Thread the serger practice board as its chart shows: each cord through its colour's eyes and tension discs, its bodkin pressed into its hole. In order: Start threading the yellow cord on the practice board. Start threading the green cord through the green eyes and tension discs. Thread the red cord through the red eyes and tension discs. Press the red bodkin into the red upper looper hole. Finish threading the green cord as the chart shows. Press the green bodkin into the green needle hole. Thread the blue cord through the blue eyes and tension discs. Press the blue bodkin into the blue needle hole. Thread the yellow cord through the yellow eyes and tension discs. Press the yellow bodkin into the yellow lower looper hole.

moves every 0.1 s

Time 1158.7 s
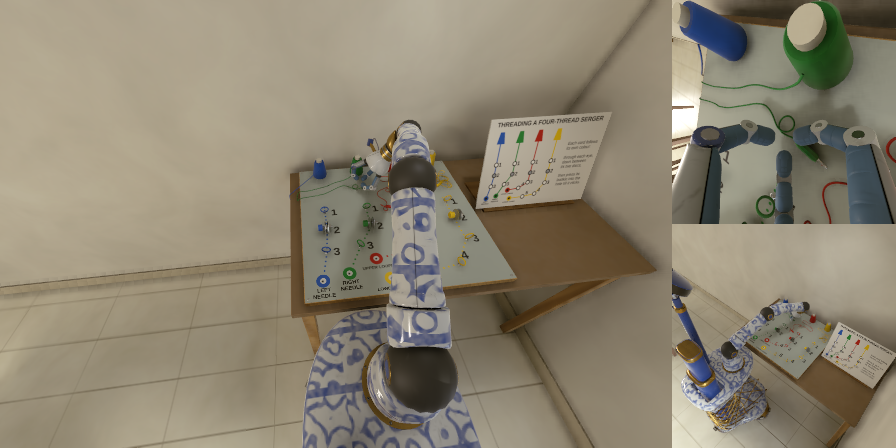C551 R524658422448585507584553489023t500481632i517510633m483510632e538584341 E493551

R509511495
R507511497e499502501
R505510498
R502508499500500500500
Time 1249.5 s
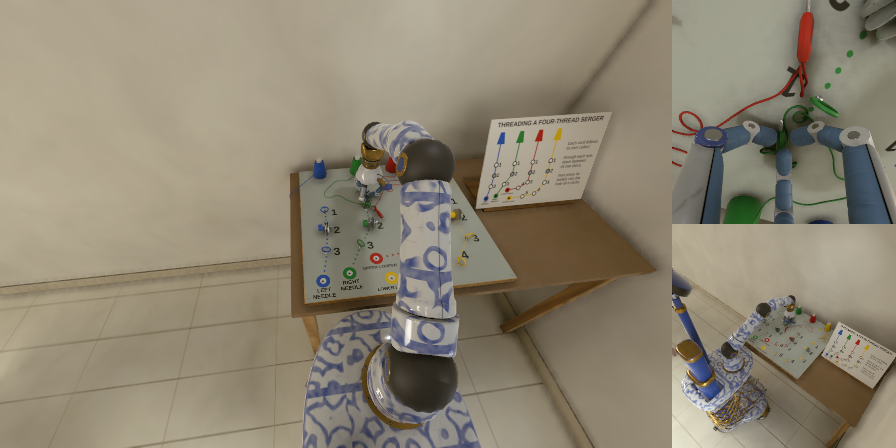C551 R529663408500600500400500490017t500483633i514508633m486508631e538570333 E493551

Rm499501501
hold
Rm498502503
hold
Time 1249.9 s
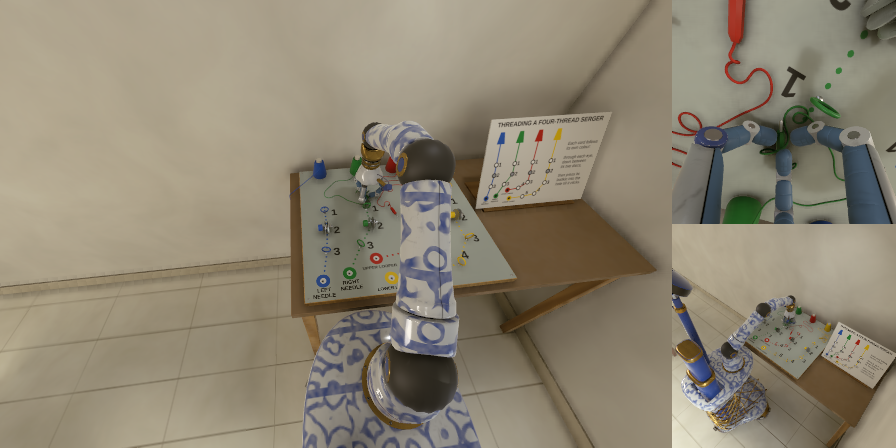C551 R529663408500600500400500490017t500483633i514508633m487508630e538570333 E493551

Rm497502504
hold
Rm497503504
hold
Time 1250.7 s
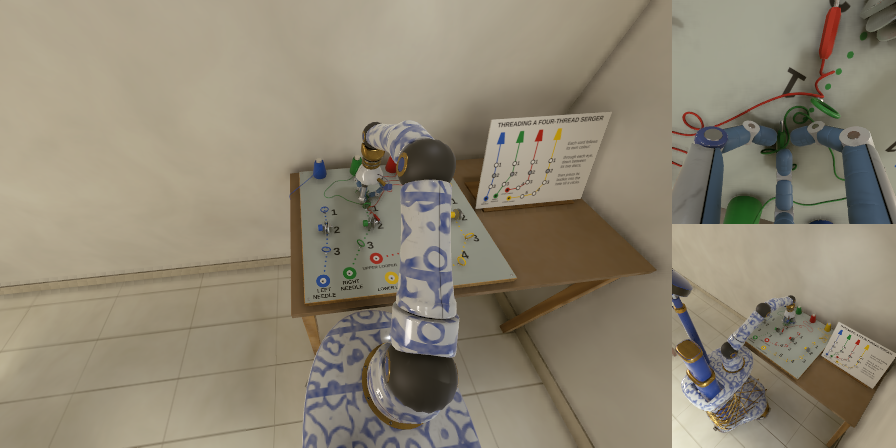C551 R529663408500600500400500490017t500483633i514508633m486508632e539570333 E493551

R500499500m495503505
R500499500
R500498500
R500498500
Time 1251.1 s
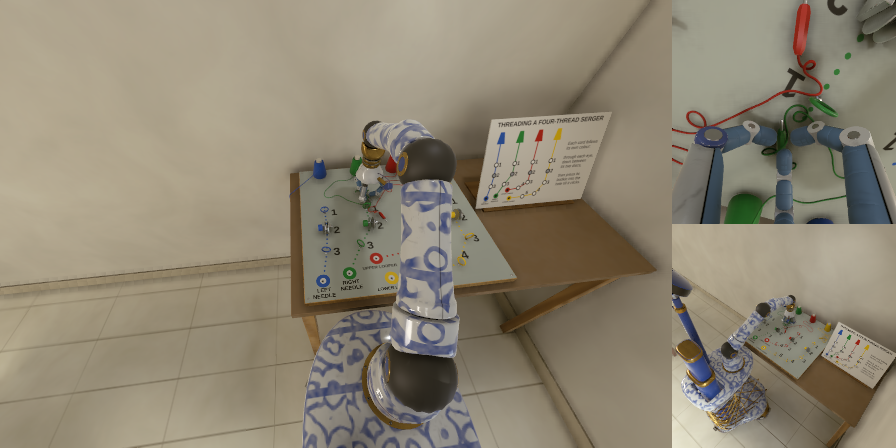C551 R529662407500600500400500490019t500483633i514508633m484510635e539569333 E493551

R500498500t500499500i501501500m496502502
R500494500t500498500i502501500m496502501
R500489500m497501500
R500486500m501499497
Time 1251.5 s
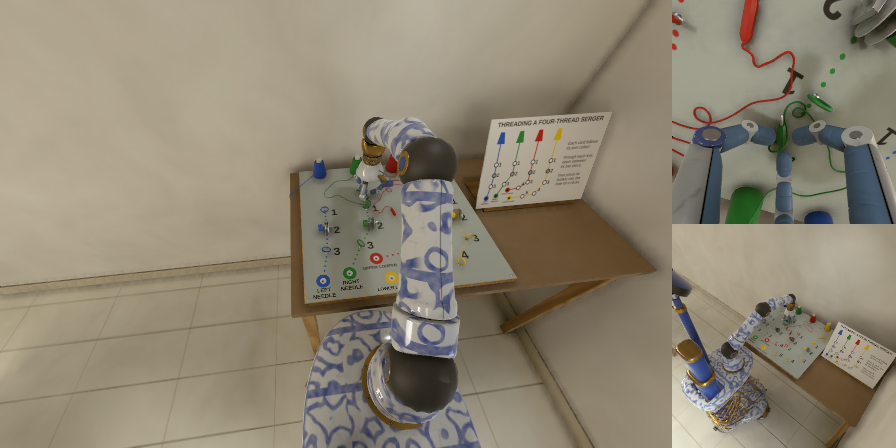C551 R529658407500600500400500490024t500481633i516509633m480512636e538568332 E493551

R500487500m503498497
R500491500m503498497
hold
hold
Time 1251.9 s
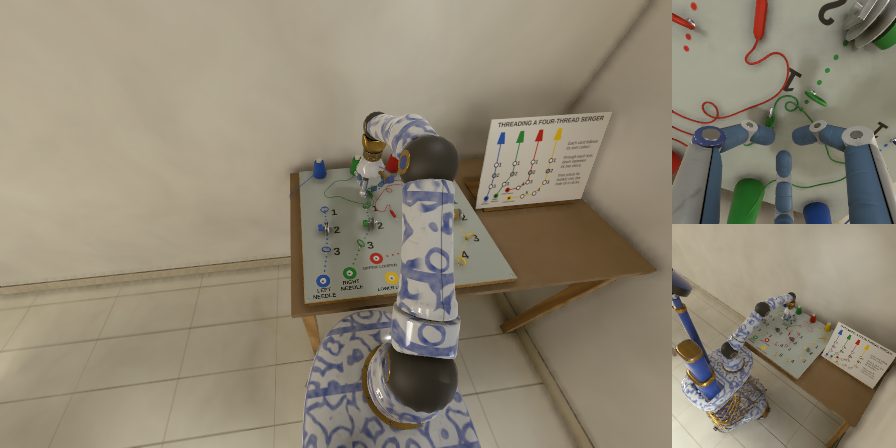C551 R529655407500600500400500490022t500481633i516509633m483510633e538567331 E493551

hold
hold
hold
hold
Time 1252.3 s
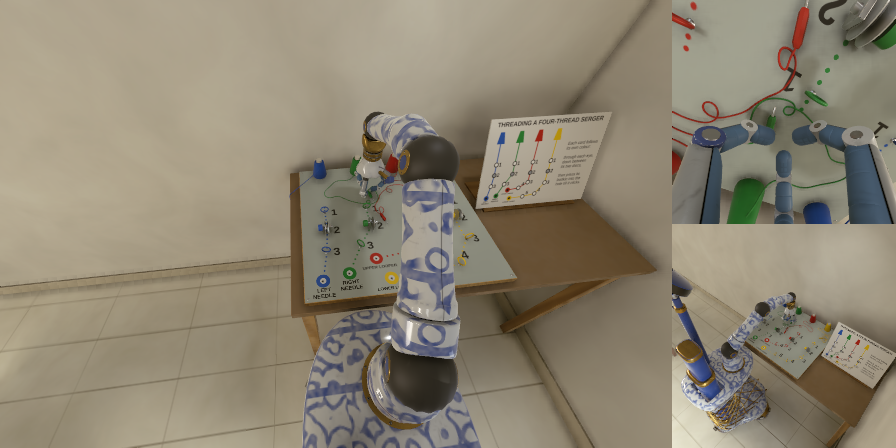C551 R529655407500600500400500490022t500481633i516509633m483510633e538567331 E493551

hold
hold
hold
hold
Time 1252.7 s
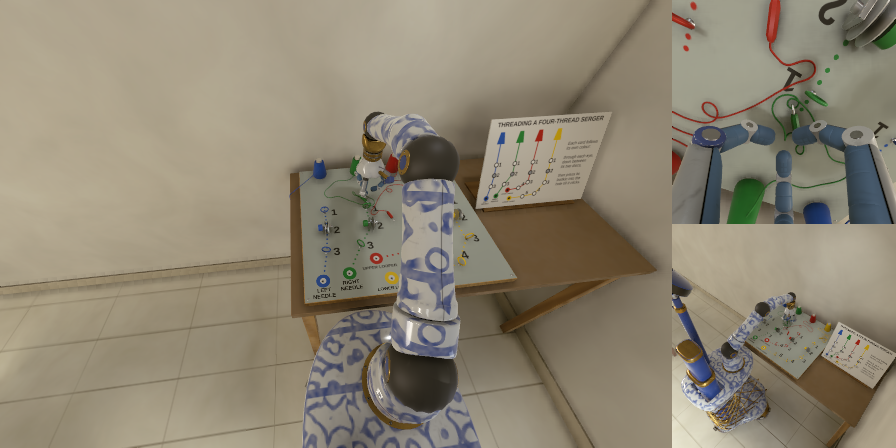C551 R529655407500600500400500490022t500481633i516509633m483510633e538567331 E493551

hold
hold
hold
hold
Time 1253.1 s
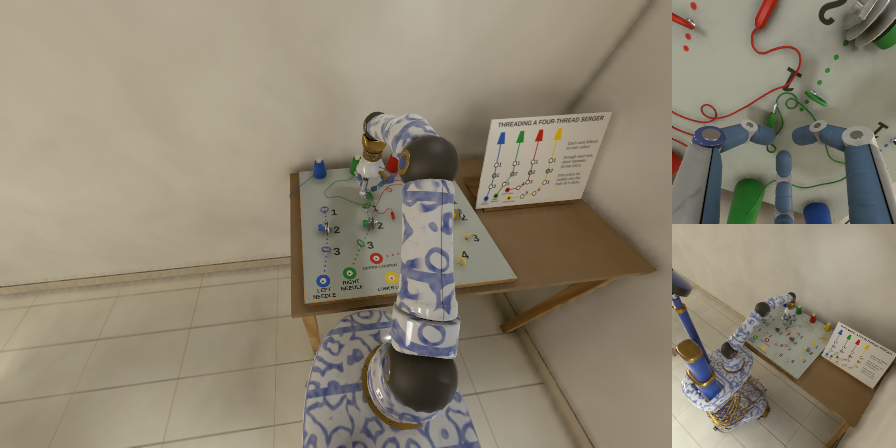C551 R529655407500600500400500490022t500481633i516509633m483510633e538567331 E493551

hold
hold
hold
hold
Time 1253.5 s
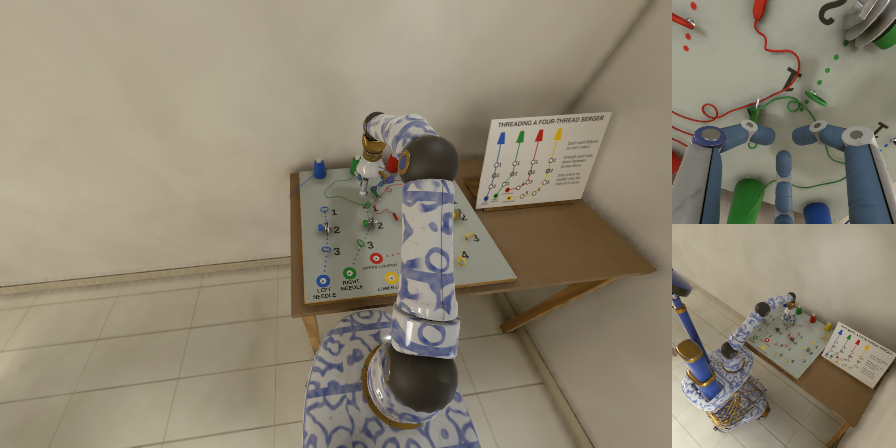C551 R529655407500600500400500490022t500481633i516509633m483510633e538567331 E493551

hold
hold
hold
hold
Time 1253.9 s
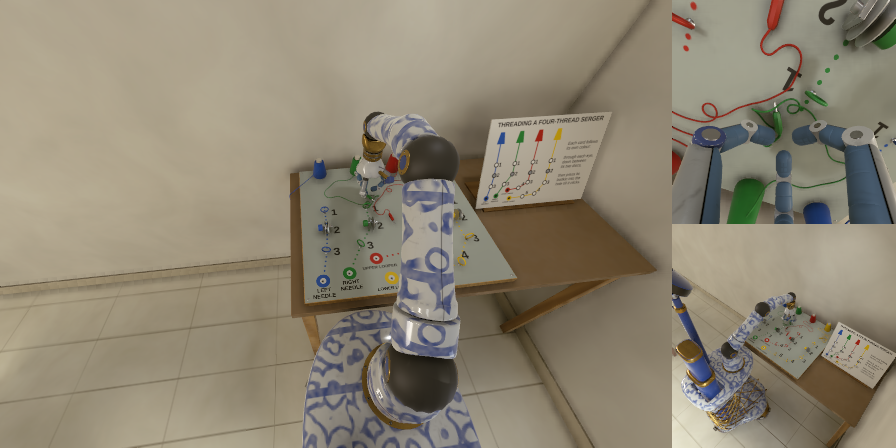C551 R529655407500600500400500490022t500481633i516509633m483510633e538567331 E493551

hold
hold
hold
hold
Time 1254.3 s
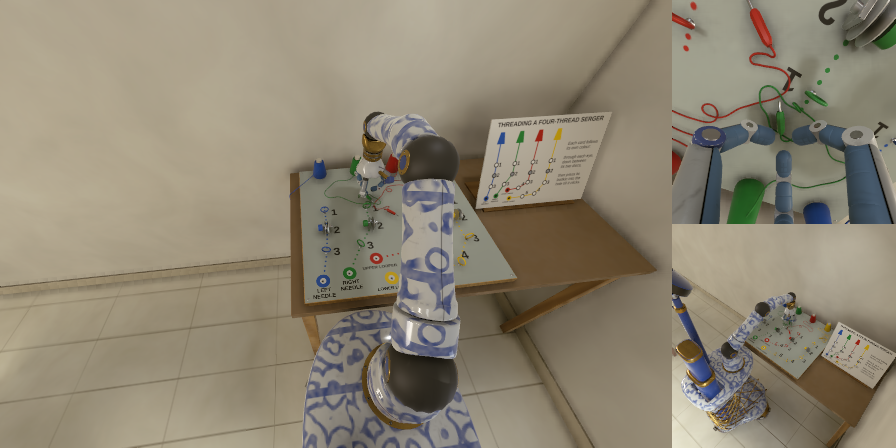C551 R529655407500600500400500490022t500481633i516509633m483510633e538567331 E493551

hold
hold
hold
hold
